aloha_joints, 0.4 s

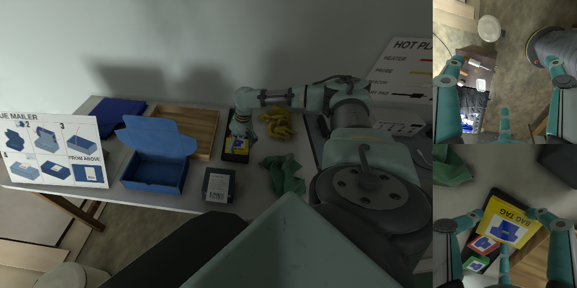R joints 67 68 -89 95 104 -84 9, 441 -446 86, 0 0 -100, 73 69 0, 81, tips 0 -49 146, 43 23 146, -42 22 146. L joints -14 129 0 108 -78 77 -96, 385 453 358, 0 0 -100, 0 -100 0, 142, tips 0 82 147, 71 -41 147, -71 -41 147. Torso joints 437. Base. Head -38 49. Camera 87 -48 689, 52 -40 -75, -61 -79 0
[-0.246, 2.247, 0.008, 1.893, -1.365, 1.345, -1.669, 1.00, 0.000, 0.082, 0.147, 0.071, -0.041, 0.147, -0.071, -0.041, 0.147, 1.176, 1.186, -1.545, 1.653, 1.812, -1.473, 0.165, 0.57, 0.000, -0.049, 0.146, 0.043, 0.023, 0.146, -0.042, 0.022, 0.146, 0.437, 0.000, 0.000, 0.000, -0.656, 0.852]

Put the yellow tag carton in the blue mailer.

[-0.247, 2.246, 0.009, 1.893, -1.366, 1.344, -1.669, 1.00, 0.000, 0.082, 0.147, 0.071, -0.041, 0.147, -0.071, -0.041, 0.147, 1.296, 1.185, -1.608, 1.952, 1.837, -1.596, 0.514, 0.47, 0.000, -0.041, 0.145, 0.027, 0.017, 0.143, -0.026, 0.016, 0.143, 0.437, 0.000, 0.000, 0.001, -0.656, 0.852]
